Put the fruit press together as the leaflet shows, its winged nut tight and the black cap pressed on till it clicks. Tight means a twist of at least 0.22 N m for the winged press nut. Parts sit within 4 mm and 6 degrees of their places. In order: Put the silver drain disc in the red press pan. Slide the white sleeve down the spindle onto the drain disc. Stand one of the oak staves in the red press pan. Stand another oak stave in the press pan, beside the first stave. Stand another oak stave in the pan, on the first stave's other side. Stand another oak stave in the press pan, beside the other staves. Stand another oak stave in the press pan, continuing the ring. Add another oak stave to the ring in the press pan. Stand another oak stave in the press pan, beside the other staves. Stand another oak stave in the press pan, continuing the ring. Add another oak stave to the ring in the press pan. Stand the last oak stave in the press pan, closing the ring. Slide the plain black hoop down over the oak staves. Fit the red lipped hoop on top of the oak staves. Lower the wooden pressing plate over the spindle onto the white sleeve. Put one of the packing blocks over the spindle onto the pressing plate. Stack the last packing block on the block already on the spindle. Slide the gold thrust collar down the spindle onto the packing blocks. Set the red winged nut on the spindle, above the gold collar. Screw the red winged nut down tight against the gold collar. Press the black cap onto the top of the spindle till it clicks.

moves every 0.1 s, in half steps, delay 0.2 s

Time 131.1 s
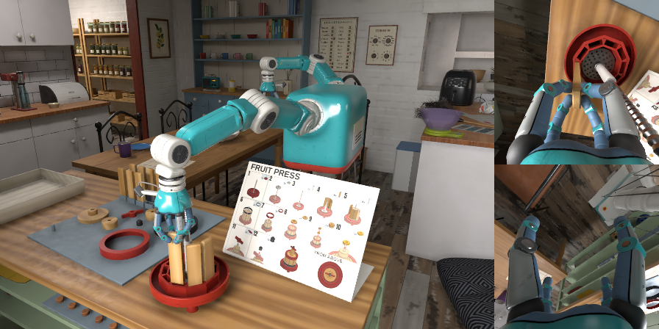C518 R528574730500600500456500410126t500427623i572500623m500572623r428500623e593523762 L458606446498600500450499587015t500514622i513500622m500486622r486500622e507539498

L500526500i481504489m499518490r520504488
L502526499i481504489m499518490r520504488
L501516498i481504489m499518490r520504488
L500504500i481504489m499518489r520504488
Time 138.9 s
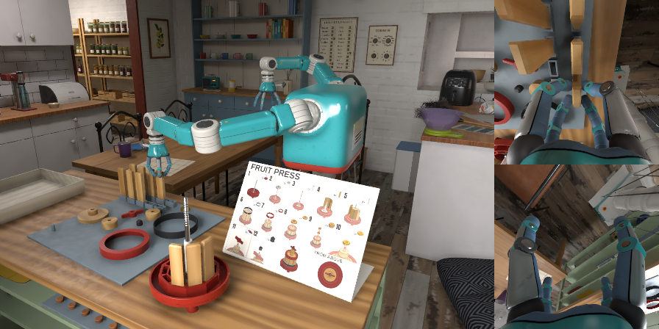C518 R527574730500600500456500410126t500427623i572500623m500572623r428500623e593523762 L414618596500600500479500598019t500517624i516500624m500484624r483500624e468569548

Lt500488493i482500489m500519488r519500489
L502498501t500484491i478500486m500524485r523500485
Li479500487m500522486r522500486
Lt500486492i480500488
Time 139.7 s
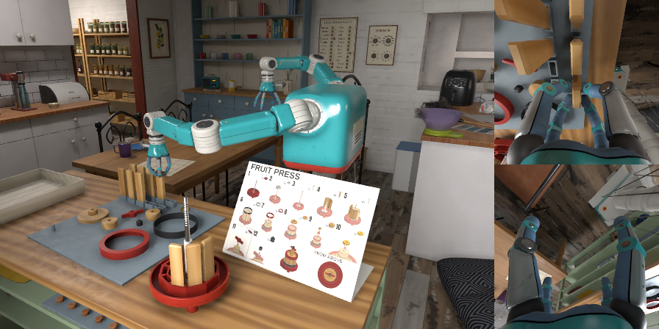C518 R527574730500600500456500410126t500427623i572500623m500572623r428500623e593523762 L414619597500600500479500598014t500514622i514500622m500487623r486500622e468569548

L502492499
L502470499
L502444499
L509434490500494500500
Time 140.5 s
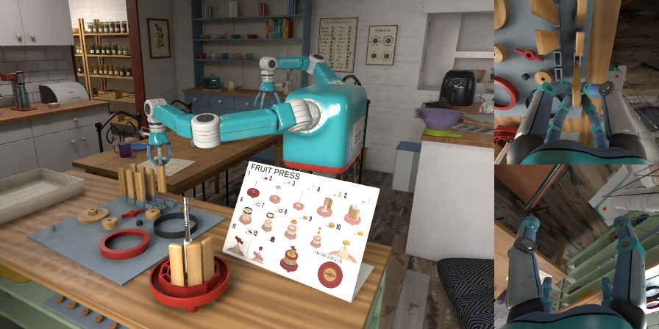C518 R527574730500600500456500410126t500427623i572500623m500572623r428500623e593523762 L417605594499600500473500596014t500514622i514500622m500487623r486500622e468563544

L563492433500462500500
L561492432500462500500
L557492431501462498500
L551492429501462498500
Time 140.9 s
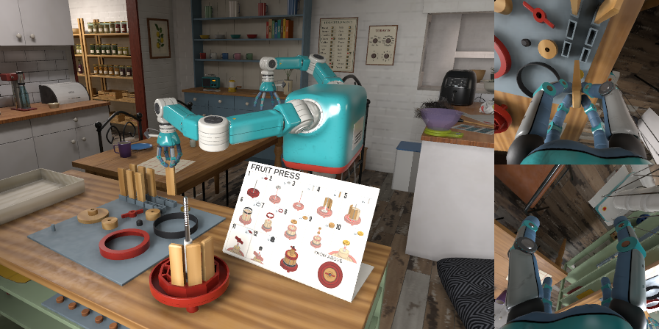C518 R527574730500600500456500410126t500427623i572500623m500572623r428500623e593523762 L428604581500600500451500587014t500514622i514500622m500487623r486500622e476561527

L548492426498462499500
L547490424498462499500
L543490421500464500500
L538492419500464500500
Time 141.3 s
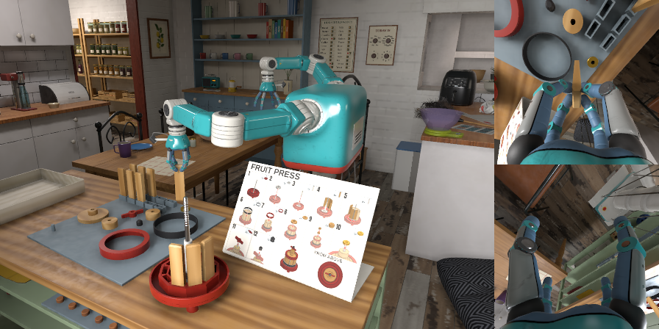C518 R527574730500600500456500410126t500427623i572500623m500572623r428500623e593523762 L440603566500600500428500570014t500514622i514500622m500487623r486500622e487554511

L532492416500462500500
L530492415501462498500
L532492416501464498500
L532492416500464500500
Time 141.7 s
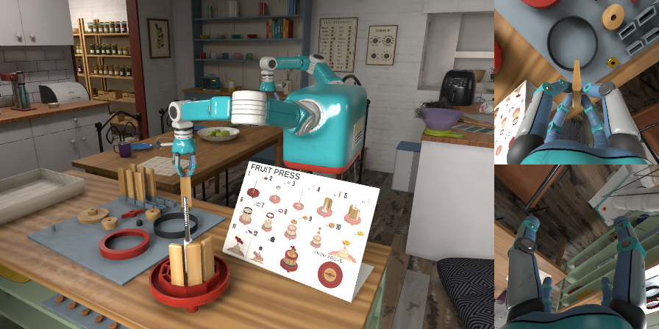C518 R527574730500600500456500410126t500427623i572500623m500572623r428500623e593523762 L448602549500600500412500547014t500514622i514500622m500487623r486500622e502538501

L532490416500464500500
L530490415500462500500
L530492415500462500500
L531492413498464499500
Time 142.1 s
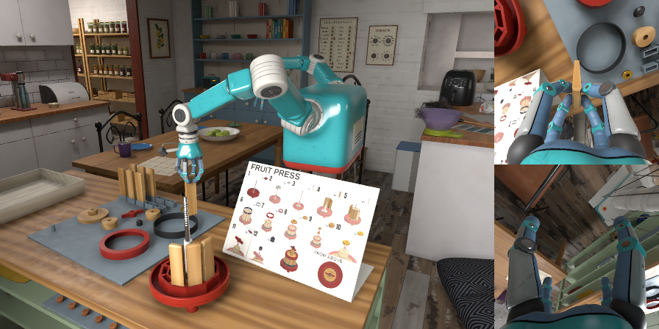C518 R528574730500600500456500410126t500427623i572500623m500572623r428500623e593523762 L456601531500600500402500521014t500514622i514500622m500487623r486500622e516517504

L532492416498464499500
L532492416500462500500
L532492416500462500500
L532494416498464499500
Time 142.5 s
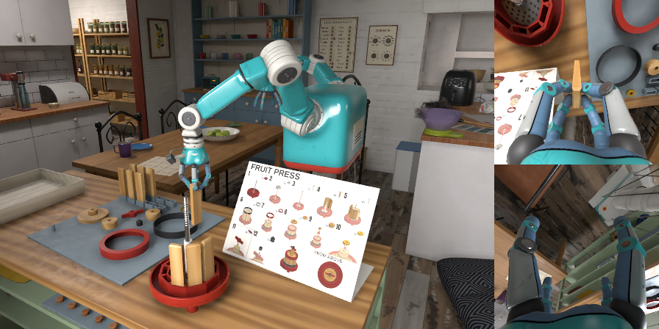C518 R528574730500600500456500410126t500427623i572500623m500572623r428500623e593523762 L463599510500600500401500489014t500514622i514500622m500487623r486500622e524508507

L532492416498464499500
L532492416500462500500
L532492416500462500500
L532494416498464499500
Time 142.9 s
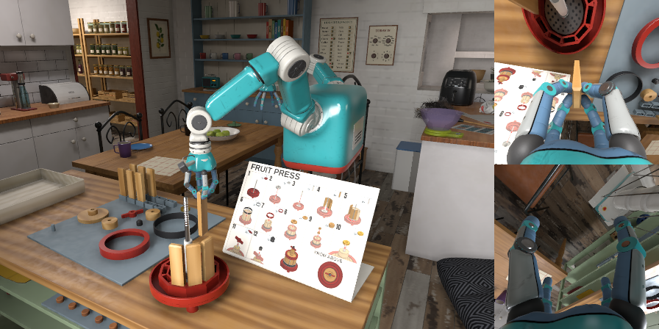C518 R528574730500600500456500410126t500427623i572500623m500572623r428500623e593523762 L469598495500600500406500465014t500514622i514500622m500487623r486500622e528506508

L530494415498464499500
L532496418500462500500
L530502425500464500500
L519518447498476499500
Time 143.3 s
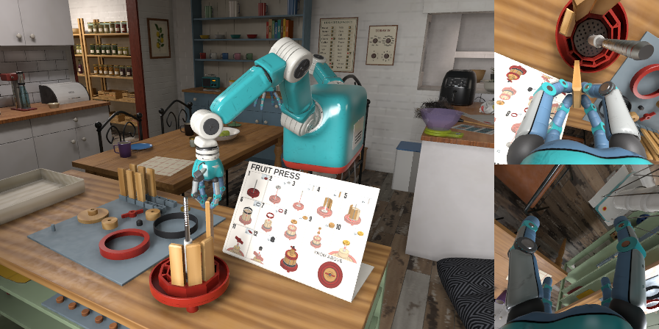C518 R528574730500600500456500410126t500427623i572500623m500572623r428500623e593523762 L477597474500600500422500437014t500514622i514500622m500487623r486500622e530506507

L511534470498488499500
L505526489
L502508499
hold
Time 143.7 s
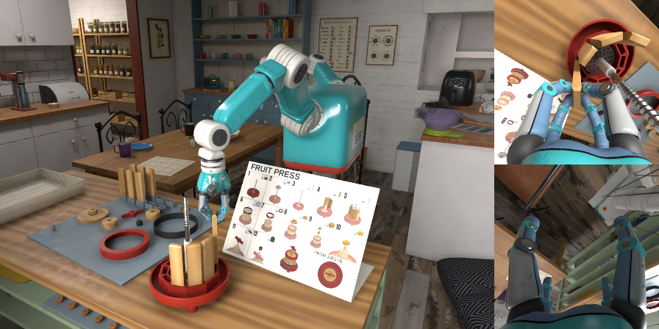C518 R528574730500600500456500410126t500427623i572500623m500572623r428500623e593523762 L481603464501600500433500426014t500514622i514500622m500487623r486500622e528510504

hold
hold
hold
hold
L500496500
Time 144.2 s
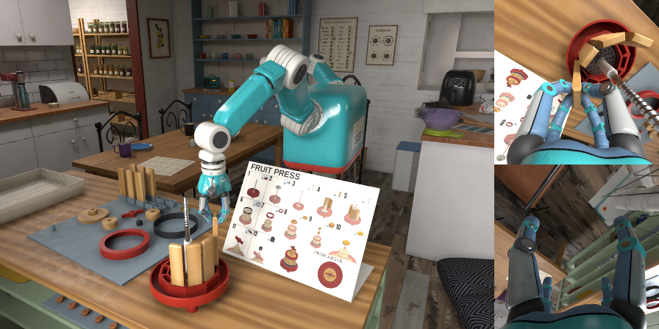C518 R528574730500600500456500410126t500427623i572500623m500572623r428500623e593523762 L481603464501600499433500426014t500514622i514500622m500487623r486500622e527511504

hold
L500498500502500501500
hold
L500498500
hold
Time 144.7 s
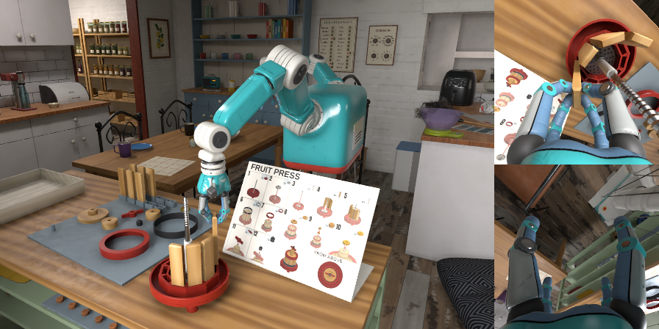C518 R528574730500600500456500410126t500427623i572500623m500572623r428500623e593523762 L481603464501600500433500426014t500514622i514500622m500487623r486500622e527511504

L497502497t500487493i481499489m499522486r522499486
L493514494499498502500
L491520493
L495520496
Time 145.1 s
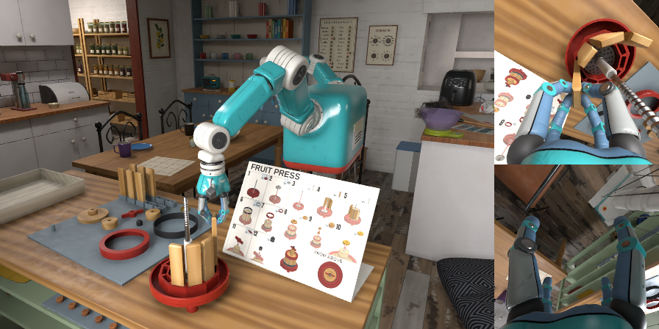C518 R528574730500600500456500410126t500427623i572500623m500572623r428500623e593523762 L480604464500600500433500426014t500514622i514500622m500487623r486500622e527511504

L501520498
L502522501
L500526500
L500530500
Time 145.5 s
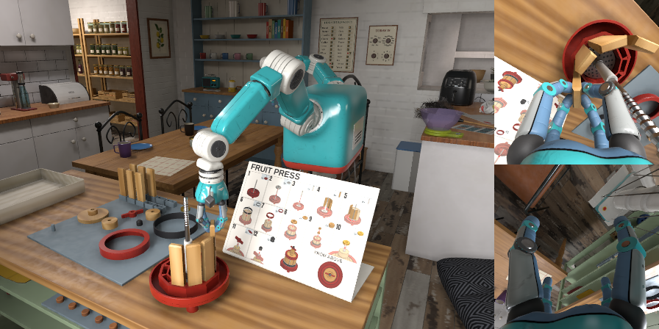C518 R528574730500600500456500410126t500427623i572500623m500572623r428500623e593523762 L479609463500600500433500426014t500514622i514500622m500487623r486500622e525514502

L500524500
hold
Li481499489m499522486r522499486
Li481499489m499522486r522499486
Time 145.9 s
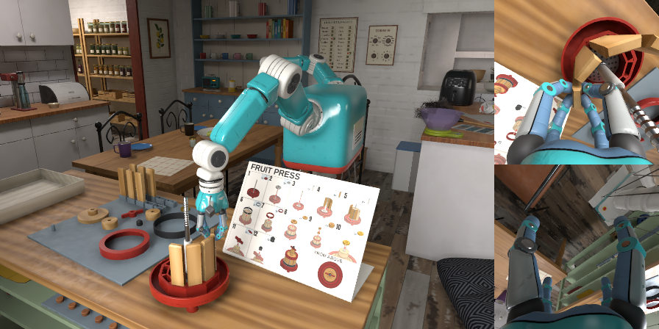C518 R527574730500600500456500410126t500427623i572500623m500572623r428500623e593523762 L479614463500600500433500426014t500514622i514500622m500487623r486500622e523517501

Li481499489m499522486r522499486
Lt500493497i490499495m499512494r512499494
Lt500499500i499500500m500501500r501500500
Lt500501500i501500500m500499500r499500500
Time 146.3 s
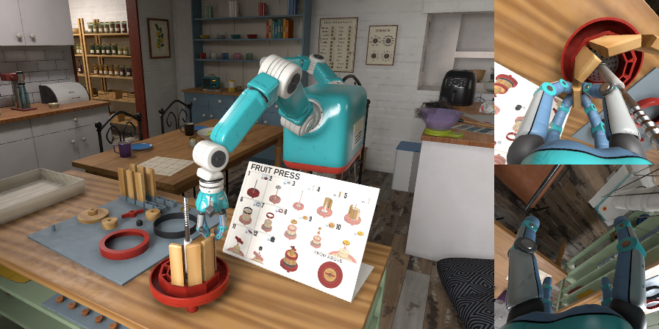C518 R528574730500600500456500410126t500427623i572500623m500572623r428500623e593523762 L479614463500600500433500426014t500514622i514500622m500486623r486500622e523517501

Lt500503500i503500500m500497500r498500500
Lt500504499i503500499m500497499r497500499
Lt500506500i506500500m500493500r494500500
Lt500506500i507500501m500493500r494500500
Lt500503500i505500501m500495500
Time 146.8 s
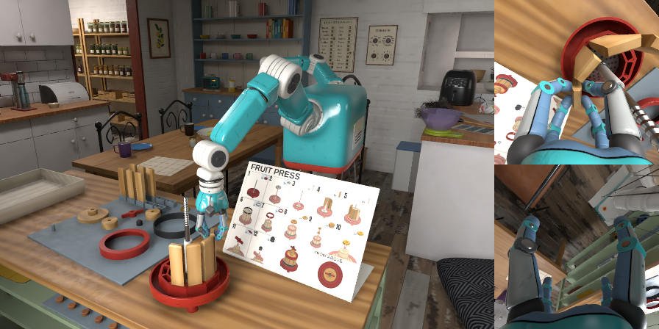C518 R528574730500600500456500410126t500427623i572500623m500572623r428500623e593523762 L479614463500600500433500426022t500519622i517500622m500483623r482500623e523517501

Lt500501500
hold
hold
hold
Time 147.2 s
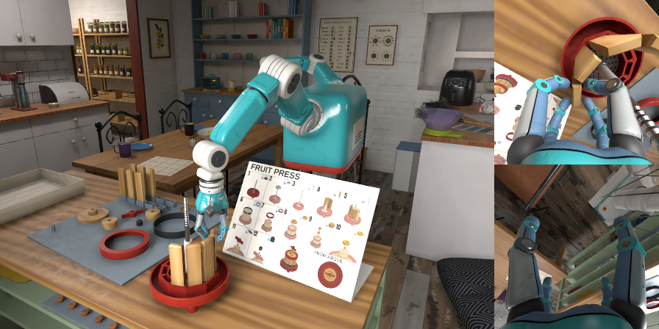C518 R528574730500600500456500410126t500427623i572500623m500572623r428500623e593523762 L479614463500600500433500426032t500523623i523500623m500477623r477500623e523517501

L502484499
L502460499
L502434499500504500500
L502414494501510498500e528474510
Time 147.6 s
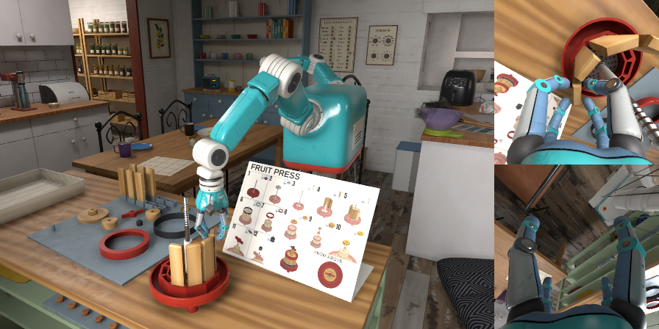C518 R527574730500600500456500410126t500427623i572500623m500572623r428500623e593523762 L479613463500600500433500426032t500523623i523500623m500477623r477500623e523516501

L493402488500520500500
L481398480500530500500
L469406485500536500500
L463418500501538498500
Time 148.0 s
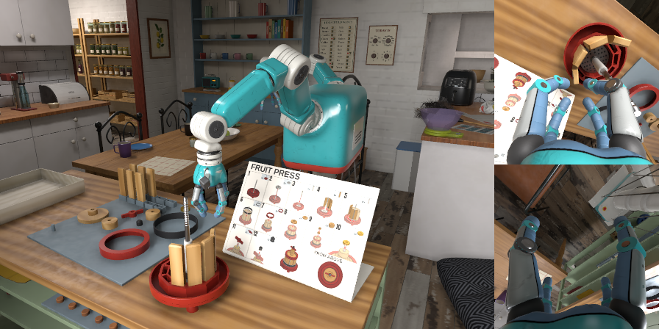C518 R528574730500600500456500410126t500427623i572500623m500572623r428500623e593523762 L478593462500600500425500433032t500523623i523500623m500477623r477500623e529511504

L459438520501538498500
L456462539500538500500
L452486559500536500500
L450504579500536500500
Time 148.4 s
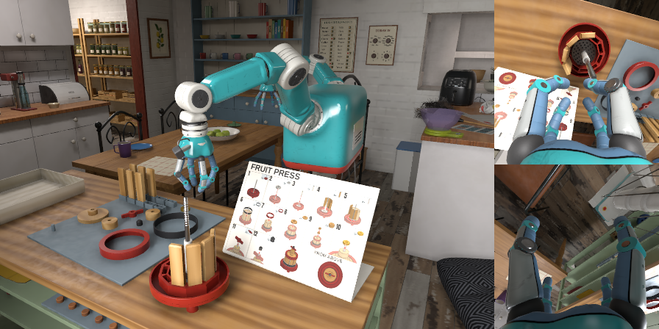C518 R528574730500600500456500410126t500427623i572500623m500572623r428500623e593523762 L470578463500600500410500457032t500523623i523500623m500477623r477500623e528510504

L449516592502538501500
L448520595502538501500
L448522595500536500500
L448522593500536500500
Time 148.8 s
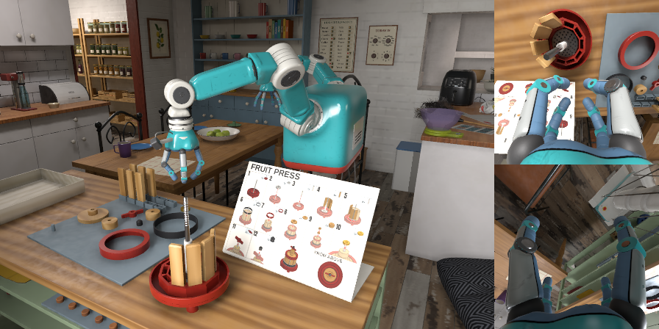C518 R528574730500600500456500410126t500427623i572500623m500572623r428500623e593523762 L458579480500600500401500484032t500523623i523500623m500477623r477500623e525510505

L448522593502536501500
L448520593502536501500
L448520593502536501500
L448520593500536500500
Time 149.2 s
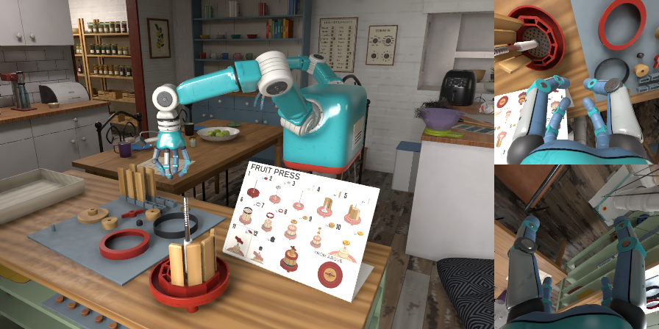C518 R528574730500600500456500410126t500427623i572500623m500572623r428500623e593523762 L447584501501600500401501511032t500523623i523500623m500477623r477500623e519515504

L448522593499536502500
L448522593501536502500e430600503
L448522593502538501500e423596522
L448520595500538500500
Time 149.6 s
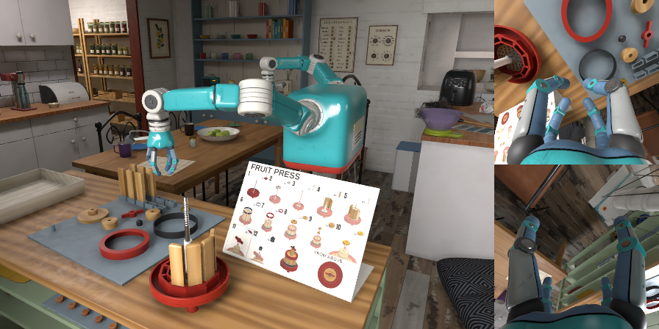C518 R528574730500600500456500410126t500427623i572500623m500572623r428500623e593523762 L435589521500600500407500538032t500523623i523500623m500477623r477500623e507531501

L448520595500536500500
L450522596500536500500
L451522592500536500500
L450522594500538500500
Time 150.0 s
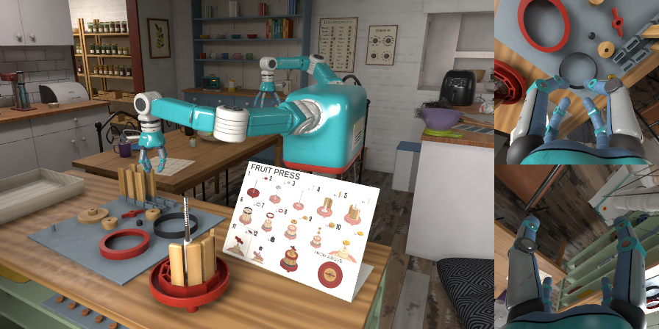C518 R527574730500600500456500410126t500427623i572500623m500572623r428500623e593523762 L423594541501600500422500562032t500523623i523500623m500477623r477500623e490550509

L450520596502538501500
L448520593501536502500
L448522593499536502500
L450522594499536502500
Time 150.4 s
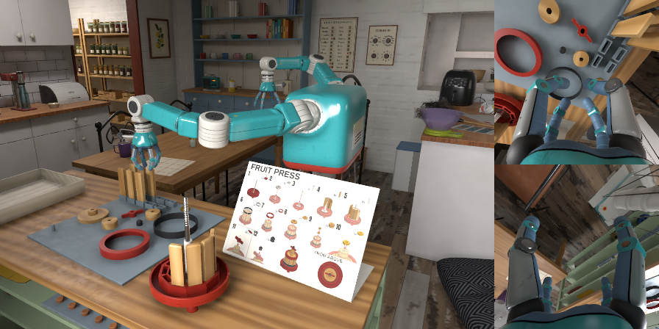C518 R527574730500600500456500410126t500427623i572500623m500572623r428500623e593523762 L413598559501600500439500579032t500523623i523500623m500477623r477500623e476558526

L453520591500536500500
L456518581500532500500
L461520570501528502500
L474532549501520502500
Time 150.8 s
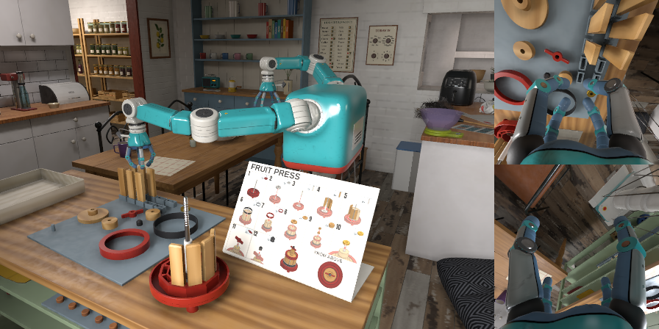C518 R527574730500600500456500410126t500427623i572500623m500572623r428500623e593523762 L402603579501600500463500593032t500523623i523500623m500477623r477500623e467560549

L485542529499512502500
L493528510
L499508502500502500500
hold
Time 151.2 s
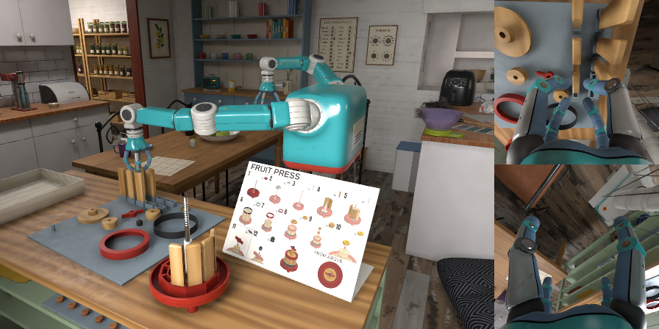C518 R527574730500600500456500410126t500427623i572500623m500572623r428500623e593523762 L395611591501600500478500598032t500523623i523500623m500477623r477500623e465559570

hold
hold
L501498498
hold
hold
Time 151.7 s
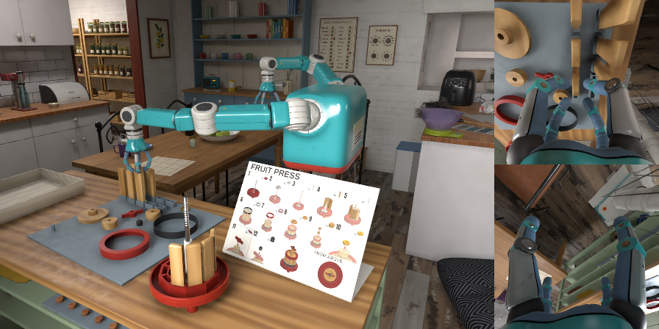C518 R527574730500600500456500410126t500427623i572500623m500572623r428500623e593523762 L395611591501600500479500598032t500523623i523500623m500477623r477500623e465559573

L502496501
hold
L502506501
L500520500499502502500
L500528500
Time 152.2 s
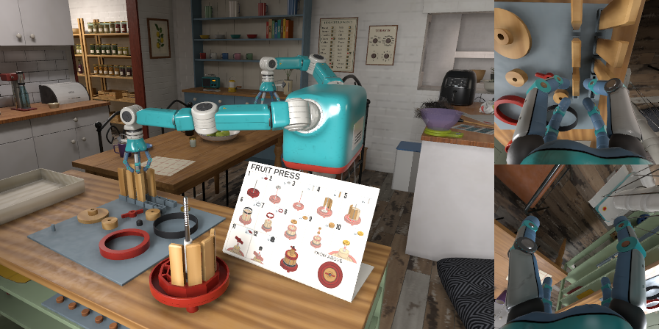C518 R527574730500600500456500410126t500427623i572500623m500572623r428500623e593523762 L395612591501600500478500598032t500523623i523500623m500477623r477500623e465558573

L501526498
L502516499
hold
hold
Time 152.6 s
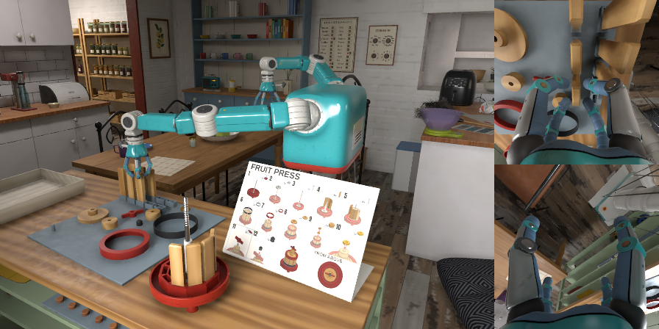C518 R527574730500600500456500410126t500427623i572500623m500572623r428500623e593523762 L394618591500600500479500598032t500523623i523500623m500477623r477500623e465561574

Lt500497500i496500500m500504500r504500500
Lt500496500
Li495500500m500504500r504500500
Lt500496500i495500500m500505500r505500500
Lt500496500i495500500m500505500
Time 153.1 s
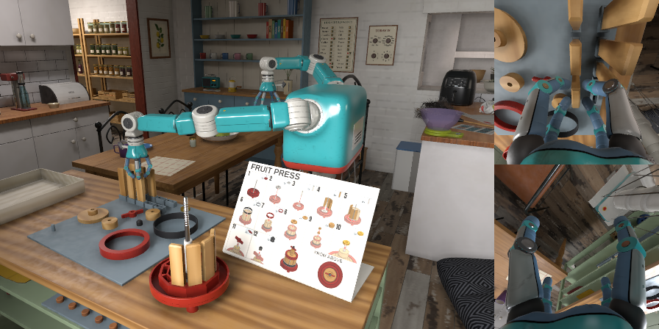C518 R527574730500600500456500410126t500427623i572500623m500572623r428500623e593523762 L394618592500600500479500598026t500520623i520500623m500480623r480500623e465561574

Li495500500m500505500r505500500
Lt500500501i499500500m500505500r505500500
Lt500498499i495500498m500505498r505500498
Lt500491496i486500493m500513493r513500493
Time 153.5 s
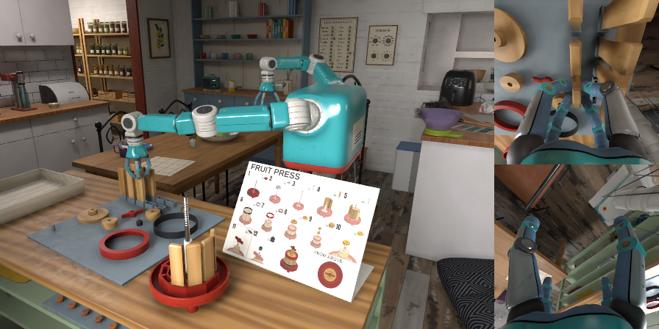C518 R527574730500600500456500410126t500427623i572500623m500572623r428500623e593523762 L394618592500600500479500598020t500517623i516500624m500484623r483500623e465561574

Lt500485492i479500488m500520488r520500488
Lt500485492i479500487m500521487r521500487
Lt500486492
hold
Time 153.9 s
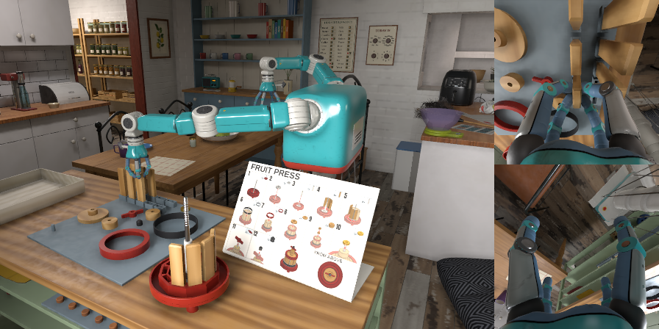C518 R527574730500600500456500410126t500427623i572500623m500572623r428500623e593523762 L394618592500600500479500598016t500515622i514500623m500486623r485500623e465561574

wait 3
L502492499
L502470499
L502446494
L502432478500502500500
L505436454
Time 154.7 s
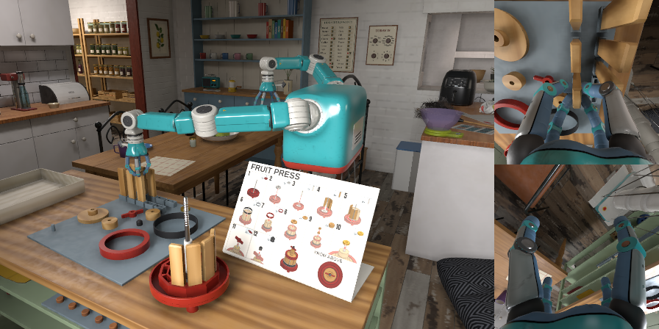C518 R527574730500600500456500410126t500427623i572500623m500572623r428500623e593523762 L394614591500600500479500598015t500515622i513500622m500486622r486500622e465561573

L506456421500504500500
L509480396500506500500
L510492391500506500500
L513490389500506500500
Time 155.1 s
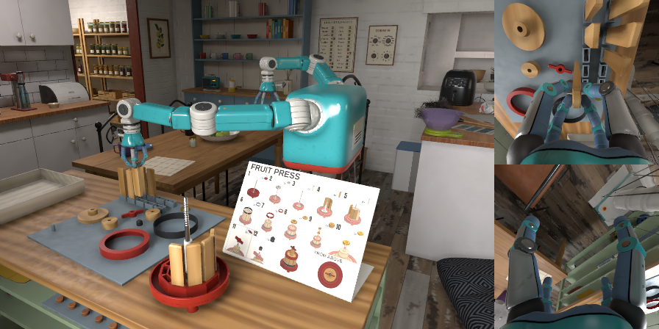C518 R527574730500600500456500410126t500427623i572500623m500572623r428500623e593523762 L395604579500600500482500598015t500515622i513500622m500486622r486500622e465557561

L518490393500508500500
L522490392500508500500
L530490394500506500500
L538490394500506500500
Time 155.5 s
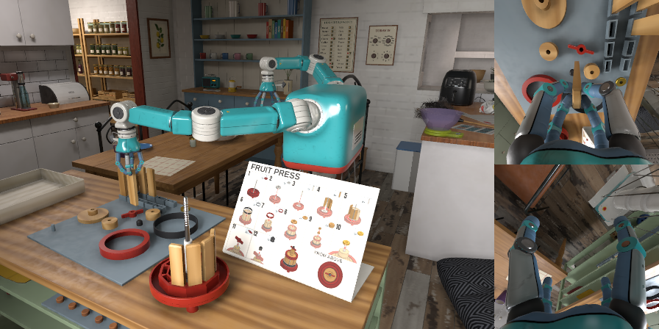C518 R527574730500600500456500410126t500427623i572500623m500572623r428500623e593523762 L399603556500600500487500599015t500515622i513500622m500486622r486500622e469557542

L544492396500506500500
Re500498500 L547490401500506500500e549494422
L549490402500506500500i481501488r520501488
L549492402500506500500
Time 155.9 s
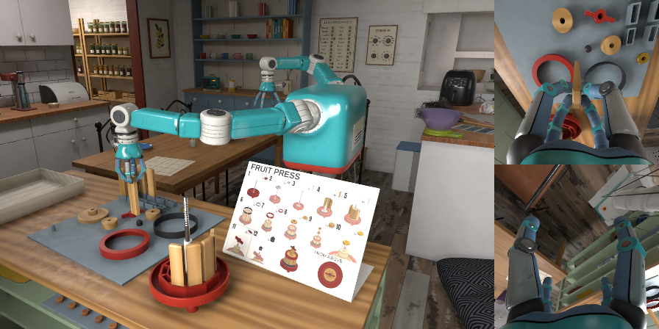C518 R527574730500600500456500410126t500427623i572500623m500572623r428500623e593523762 L407602533500600500491500600015t500515622i513500622m500486622r486500622e477556523

L549492400500506500500
L549490402500508500500
L551490402501508498500
L551490400501506498500
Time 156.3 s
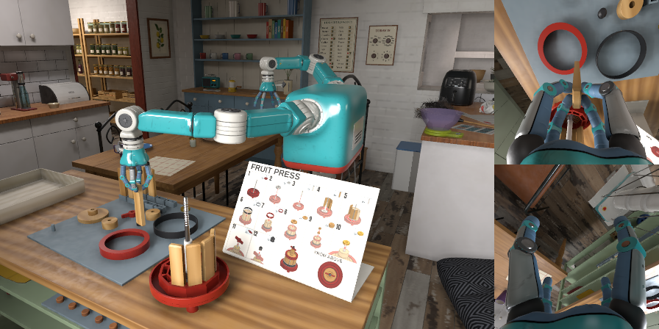C518 R527574730500600500456500410126t500427623i572500623m500572623r428500623e593523762 L418601512499600500496500600015t500515622i513500622m500486622r486500622e489552509

L549490400500506500500
L549492400498506499500i481501489r520501488
L549492402498506499500i481501489r520501488
L548492404500506500500i481501489r520501488
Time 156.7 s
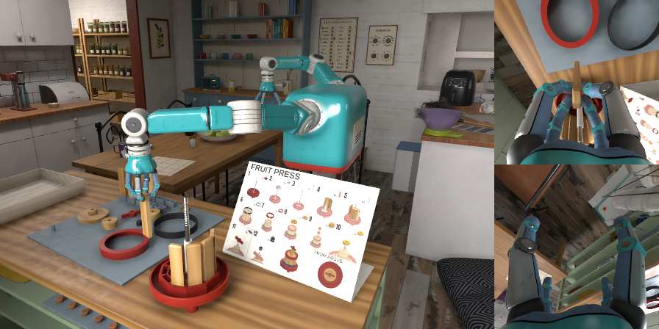C518 R527574730500600500456500410126t500427623i572500623m500572623r428500623e593523762 L429599491500600500502500600015t500515622i513500622m500486622r486500622e499544502

L549492400500506500500i481501489r520501488
L549492400500508500500i481501489r520501488
L551494402498508499500i481501489r520501488
L547500407498506499500i481501489r520501488
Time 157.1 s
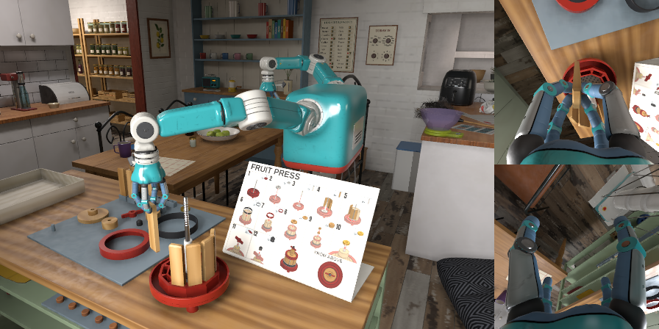C518 R528574730500600500456500410126t500427623i572500623m500572623r428500623e593523762 L439598470500600500506500600015t500515622i513500622m500486622r486500622e505539500

L536520433i481501489r520501488
L519536462500502500500i481501489r520501488
L509528484i481502489r520502488
Li481502489r520502488
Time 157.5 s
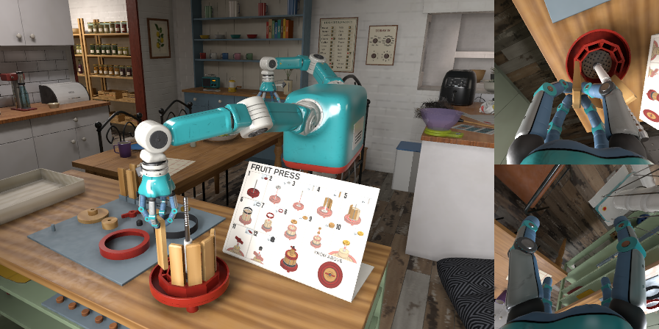C518 R528574730500600500456500410126t500427623i572500623m500572623r428500623e593523762 L448601453500600500510500600015t500515622i513500622m500486622r486500622e505544499

Li481502489r520502488
Li481502489r520502488
Li481502489r520502488
Li481502489r520502488
